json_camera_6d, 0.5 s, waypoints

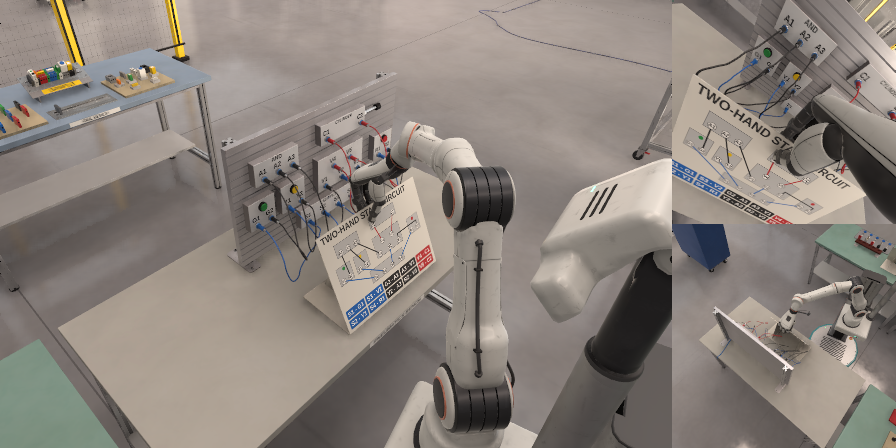R 92 -25 1377, 4 82 57, -75 -35 56, 0, tips 21 54 176, 29 74 178, 6 74 177, -17 75 173, -39 83 155. Base. Camera 1093, 1 -78 -63
{"arm": {"position": [0.092, -0.025, 1.377], "rotation": [-0.663, 0.452, -0.596, -0.747, -0.352, 0.564], "gripper": 0.000, "thumb": [0.021, 0.054, 0.176], "index": [0.029, 0.074, 0.178], "middle": [0.006, 0.074, 0.177], "ring": [-0.017, 0.075, 0.173], "little": [-0.039, 0.083, 0.155]}, "base": [0.000, 0.000, 0.000]}

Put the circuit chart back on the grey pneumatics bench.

{"arm": {"position": [0.031, -0.062, 1.422], "rotation": [-0.664, 0.457, -0.592, -0.747, -0.365, 0.556], "gripper": 0.000, "thumb": [0.024, 0.078, 0.167], "index": [0.028, 0.059, 0.173], "middle": [0.006, 0.068, 0.174], "ring": [-0.017, 0.071, 0.171], "little": [-0.039, 0.083, 0.154]}, "base": [0.000, 0.000, 0.000]}
